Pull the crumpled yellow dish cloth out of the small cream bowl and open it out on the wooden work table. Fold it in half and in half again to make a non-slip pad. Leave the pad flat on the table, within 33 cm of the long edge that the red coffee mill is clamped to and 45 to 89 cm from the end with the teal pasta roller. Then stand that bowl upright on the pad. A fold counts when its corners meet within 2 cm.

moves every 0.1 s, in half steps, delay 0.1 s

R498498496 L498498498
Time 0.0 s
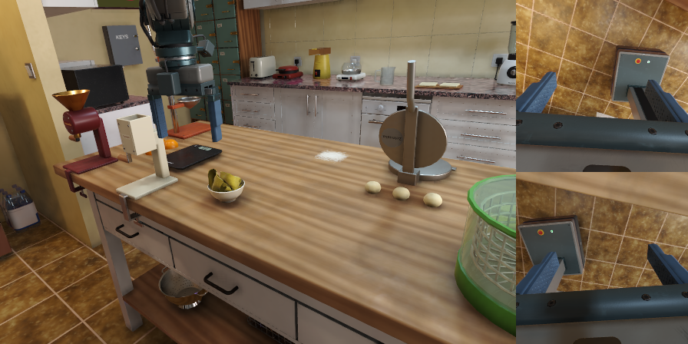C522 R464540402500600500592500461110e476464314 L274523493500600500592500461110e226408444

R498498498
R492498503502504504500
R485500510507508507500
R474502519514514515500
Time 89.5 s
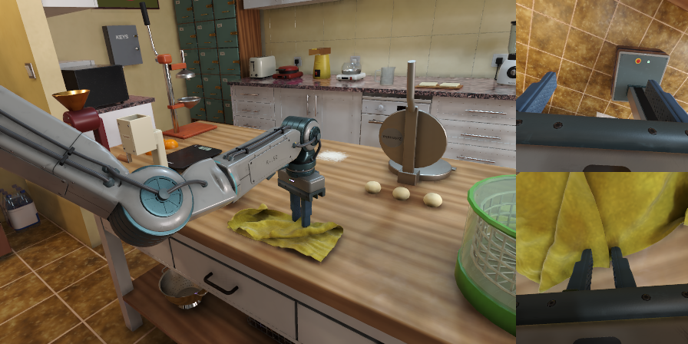C522 R519602421500600500444500583023e458551354 L274523493500600500592500461110e225408444

R498496498500500500490
R498496498500500500490
R498496498500500500490
hold
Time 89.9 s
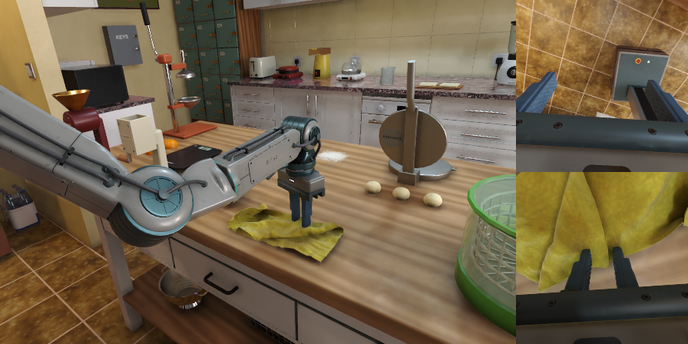C522 R519602421500600500443500582026e458551354 L274523493500600500592500461110e225408444

hold
hold
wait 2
R500498498500500500492
R500498498500500500492
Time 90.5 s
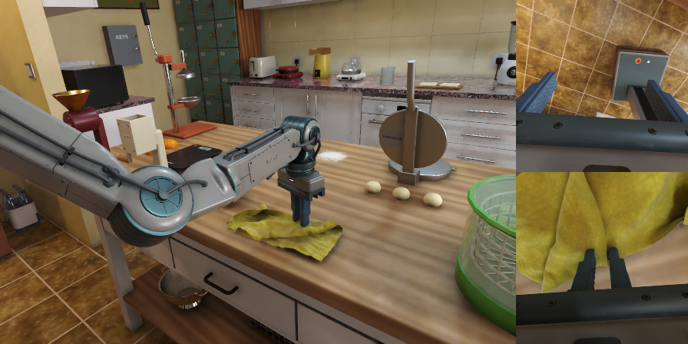C522 R519602421500600500444500583016e458551354 L274523493500600500592500461110e225408444

R498496500500500500492
R498496500
hold
R498496498500500500495
hold
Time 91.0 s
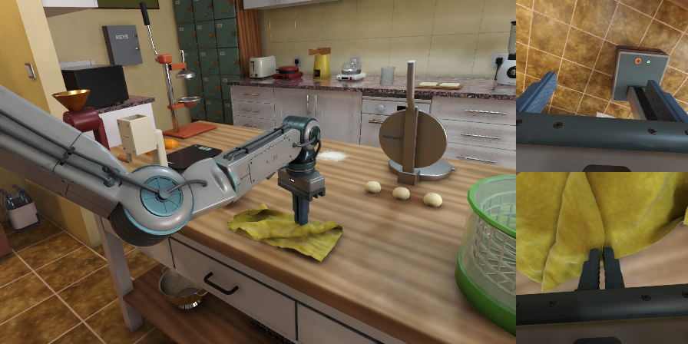C522 R519602421500600500443500583002e458551354 L274523493500600500592500461110e225408444

R498498498
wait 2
R499484494500504500500
R501468488500508500500
R502442476502516500500
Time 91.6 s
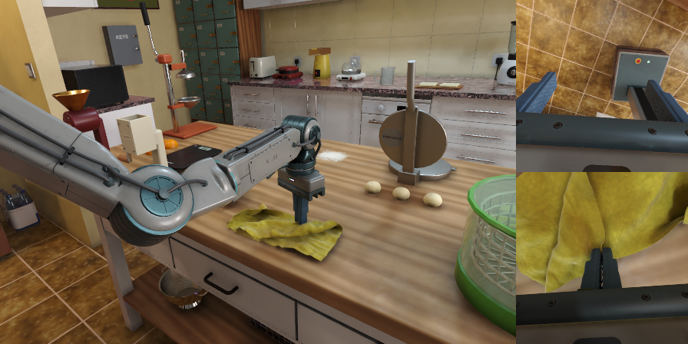C522 R519601421500600500444500583002e458550354 L274523493500600500592500461110e225408444

R503422466502524500500
R503418451500538500500
R504424443500550500500
R505442433500564500500
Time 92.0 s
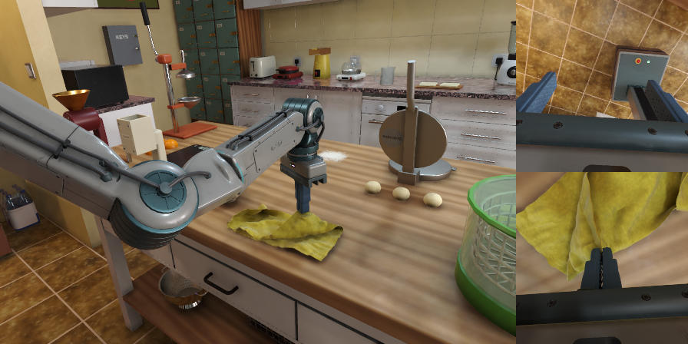C522 R520590415500600500457500590002e461547347 L274523493500600500592500461110e225408444

R507458429500572500500
R508484425500578502500
R506506423500578502500
R506534423500578502500
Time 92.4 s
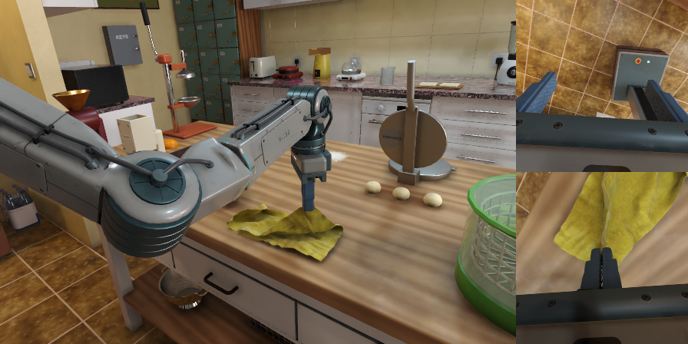C522 R521584404500600500496500600002e466539334 L274523493500600500592500461110e225408444

R507550429500576500500
R504550441500564500500
R503540455500548500500
R501524472500528500500
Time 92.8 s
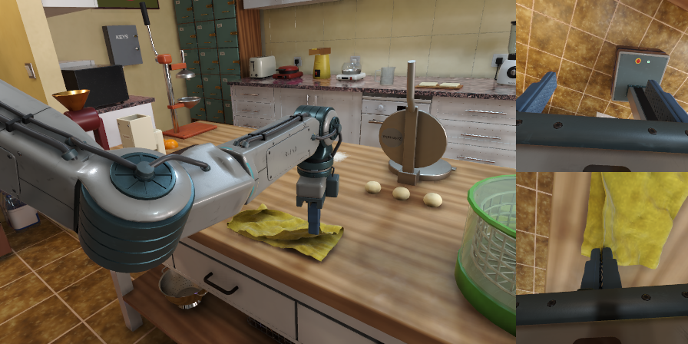C522 R522592393500600500535500594002e467534323 L274522492500600500592500461110e225408444

R499510486500514500500
hold
hold
hold
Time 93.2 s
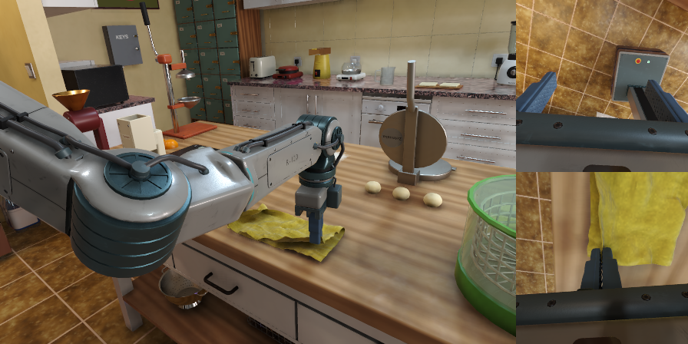C522 R523595391500600500543500590002e466534320 L274523493500600500592500461110e226408444

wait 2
R499510490
R500522484
R500532476
R500532476
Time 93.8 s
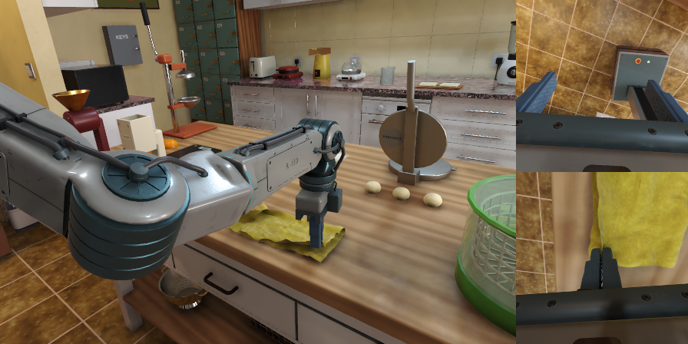C522 R523597390500600500543500590002e466534319 L274523493500600500592500461110e226408444

R498522482
R499512490
hold
hold
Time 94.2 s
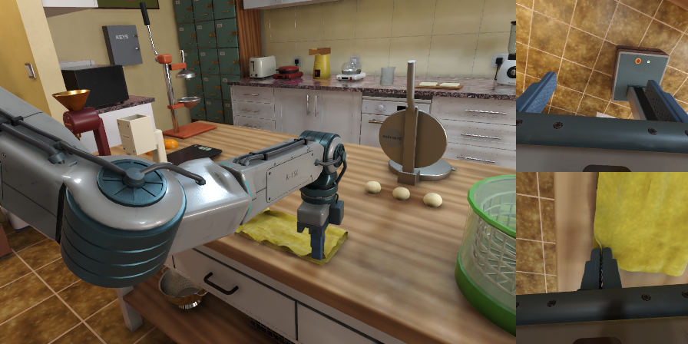C522 R523601387500600500543500590002e465535318 L274522492500600500592500461110e225408444

hold
hold
R498496498500500500522
hold
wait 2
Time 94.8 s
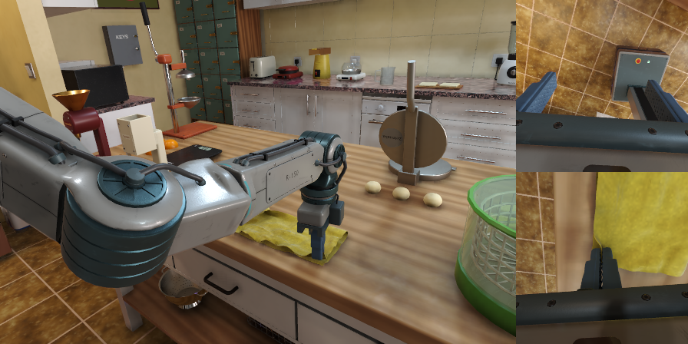C522 R523601387500600500543500590008e465535318 L274522493500600500592500461110e226408444

hold
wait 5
R495496492
R490494481
R487480475
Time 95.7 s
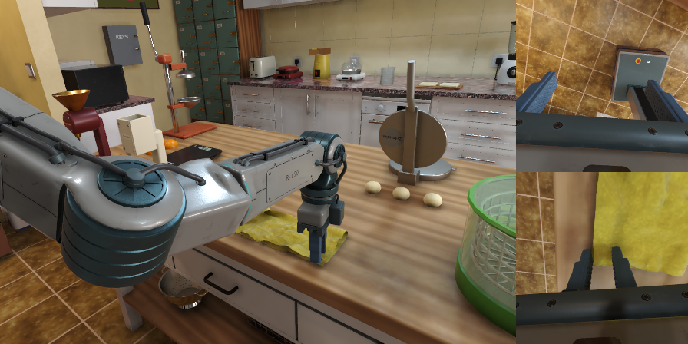C522 R523601387500600500543500590024e465535318 L274523493500600500592500461110e226408444

R487458475
R487440489500512500500
R483430510500534500500
R479428530500556500500
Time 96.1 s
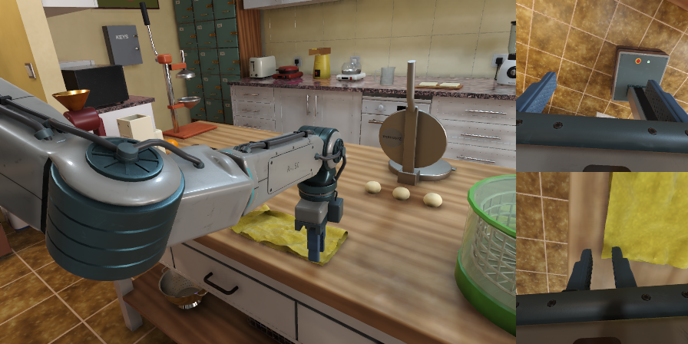C522 R522596384500600500544500590024e467527312 L274522492500600500592500461110e226408444

R476428545500570500500
R475430555500578500500
R474432557500582500500
R469436555500584500500
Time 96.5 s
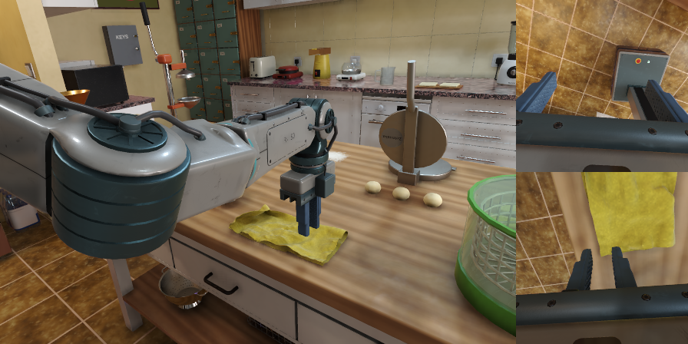C522 R518585390500600500572500569024e469524314 L274523493500600500592500461110e226408444

R467444550500584500500
R464452544500584500500
R460460542500584500500
R458464540500584500500
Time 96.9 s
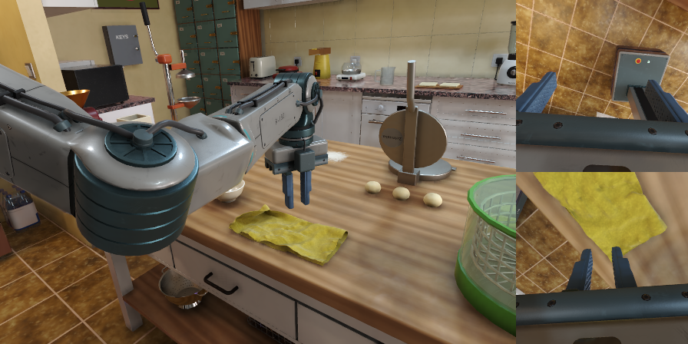C522 R514576398500600500596500529024e469527319 L274522493500600500592500461110e226408444

R458466538500584500500
R458468538500584500500
R458468538500584500500
R459472534502578500500
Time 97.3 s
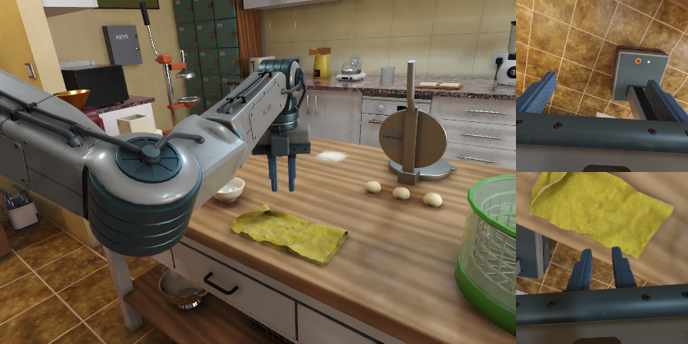C522 R507571405500600499598500482024e469532325 L274523493500600500592500461110e226408444

R465474528502566500500
R474482521500548500500
R485488510
R492494503500512500500
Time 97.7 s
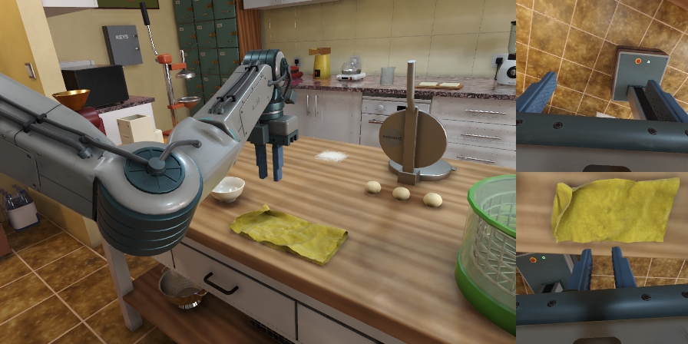C522 R502567410500600500584500446024e468535330 L274523493500600500592500461110e226408444

hold
hold
hold
R498508504500504500476
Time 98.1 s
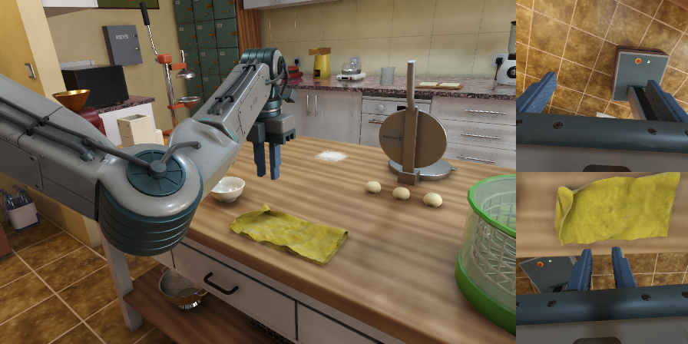C522 R501567411500600500581500441024e467536330 L274523493500600500592500461110e225408444

R499522512502508502500
R500548524502518502500
R503570534502526502500
R502590542504534504500
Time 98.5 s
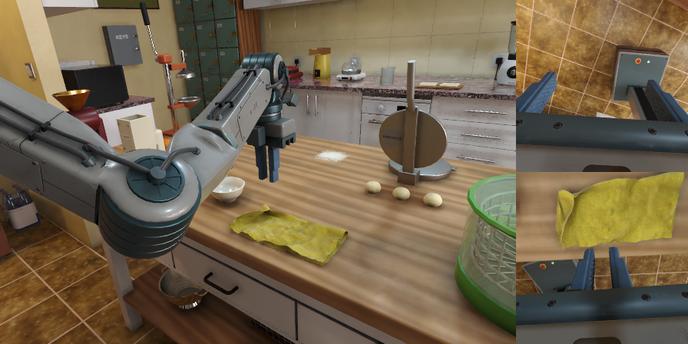C522 R501570413500600500578501438007e466539333 L274522493500600500592500461110e225408444

R505602548504538504500
R502608544504536504500
R502606536502530502500
R500592522
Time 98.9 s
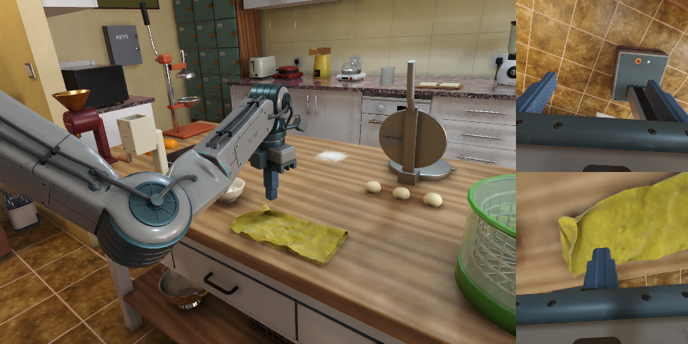C522 R502586420497600503565504424000e459549341 L274523493500600500592500461110e226408444

R499574510502510500500
R498554502
R498538498
hold
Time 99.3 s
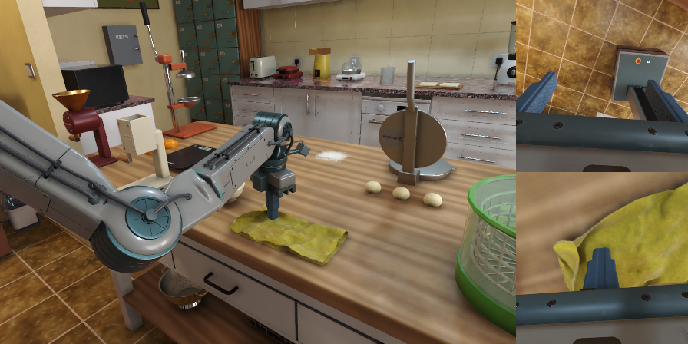C522 R502600423497600504558505419000e454555346 L274523493500600500592500461110e225408444

R500510498
hold
hold
R498498498
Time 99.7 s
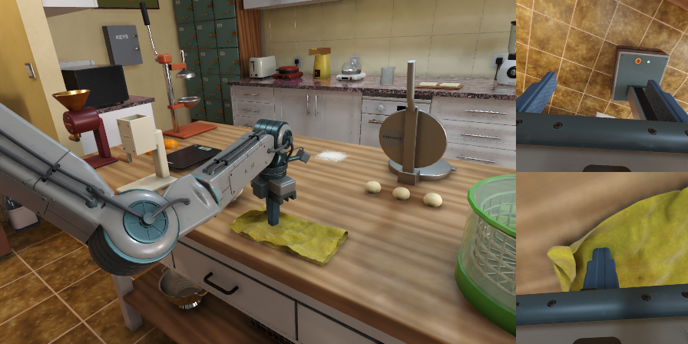C522 R502603423497600504558505419000e454556346 L274523493500600500592500461110e225408444

hold
R494498505500500500540
R486498516500500500540
R477496529500500500540
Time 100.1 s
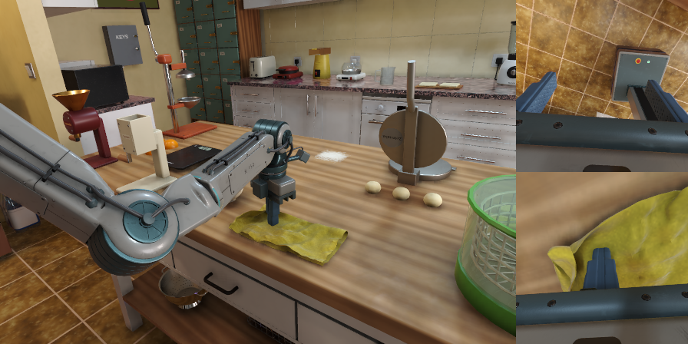C522 R502603423497600504558505419000e453556346 L274523493500600500592500461110e225408444

R471496535500500500540
R472496539500500500540
R472496539500500500540
R477496530500500500540
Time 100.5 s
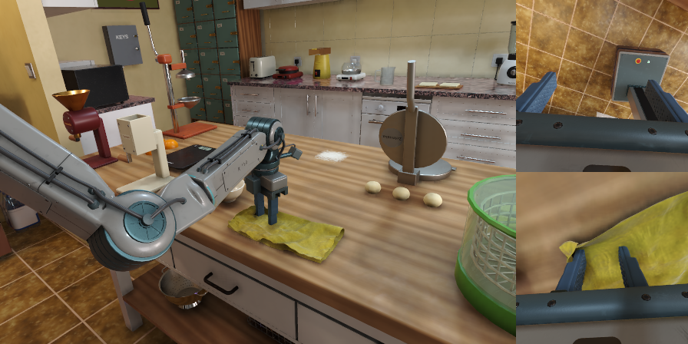C522 R498602429497600504558505419050e451558351 L274523493500600500592500461110e226408444

R486496518500500500532
hold
R498498500
hold
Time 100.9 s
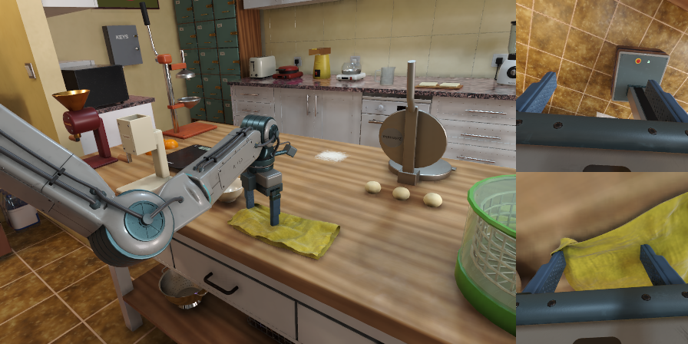C522 R496602432497600503558504419092e449559354 L274523493500600500592500461110e225408444

hold
R498484498500500498500
R500466498498498498500
R503434488495494494500
R506408475495486494500
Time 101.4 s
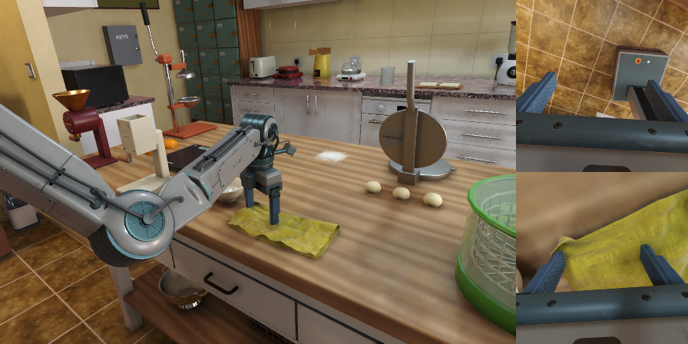C522 R496601432498600503558504419092e449559354 L274523493500600500592500461110e225408444

R511390455497476492500
R518382440499466492500
R521384432501460494500
R519392434502460496500
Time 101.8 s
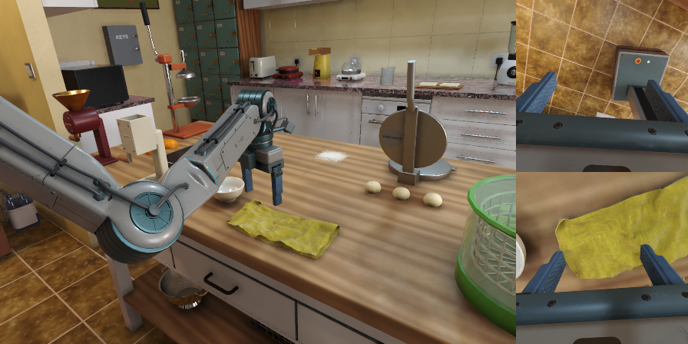C522 R497585427502600501567500426092e455554349 L274523493500600500592500461110e225408444

R516414444502468496500
R510438459502478498500
R506464477502488498500
R501482490500494500500
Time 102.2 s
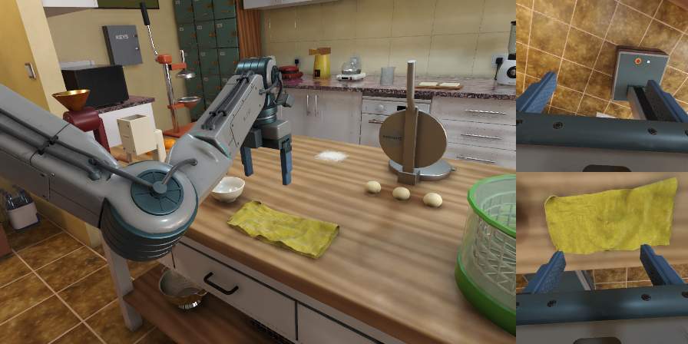C522 R501570418504600503580498440092e464542337 L274522492500600500592500461110e225408444

hold
hold
hold
hold
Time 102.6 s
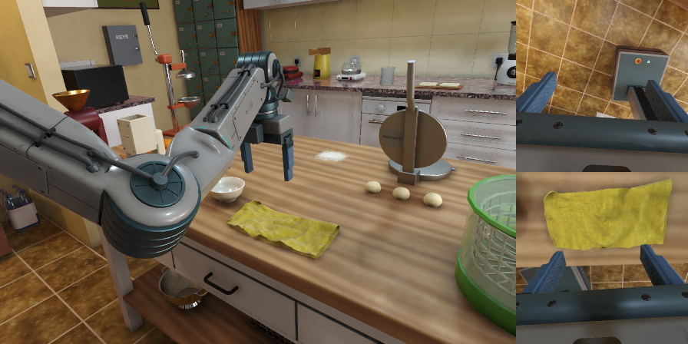C522 R501568417504600503581498442092e465540335 L274523493500600500592500461110e226408444

R509506489500500500460
R522516480500500500460
R545534463498502502460
R563550449
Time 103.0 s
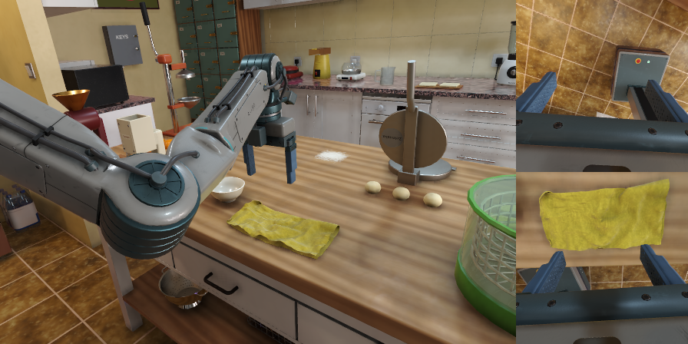C522 R503570415504600503581499442086e465540334 L274523493500600500592500461110e225408444

R580564438498504502460
R589570431498504502476
R591572430496504502500
R586566435496504502500
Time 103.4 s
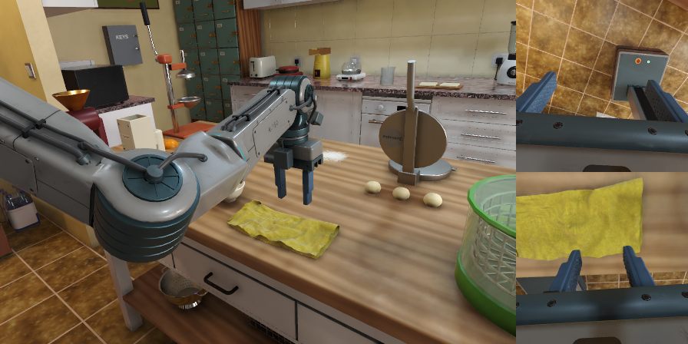C522 R516580405502600502580499440040e467537329 L274522493500600500592500461110e225408444

R567554447
R548538461
R526520477500502500500
R511508489
